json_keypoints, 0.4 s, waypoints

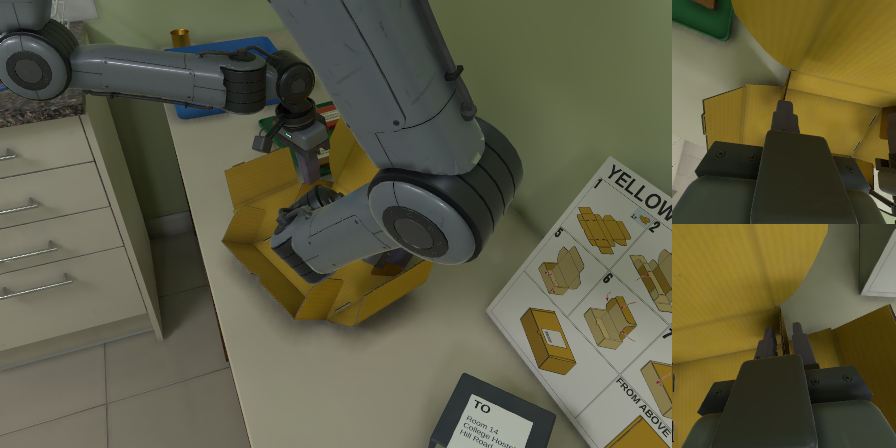R 377 -112 861, 72 -5 -69, -5 -100 3, 26. L 366 116 901, 18 0 -98, 3 -100 0, 0. Base. Camera -103 -579 1461, 47 62 -63, 79 -61 -1
{"right": {"points": [290.4, -106.2, 944.3, 377.9, -89.7, 860.7, 375.8, -135.2, 862.0]}, "left": {"points": [345.4, 115.8, 1019.3, 366.7, 105.9, 901.2, 366.2, 125.9, 901.1]}, "base": [0.0, 0.0, 0.000]}

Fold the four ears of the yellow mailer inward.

{"right": {"points": [270.4, -105.9, 973.1, 351.0, -88.2, 883.0, 349.4, -133.7, 884.2]}, "left": {"points": [322.1, 117.0, 1002.6, 343.2, 107.4, 884.4, 342.7, 127.4, 884.4]}, "base": [0.0, 0.1, 0.000]}
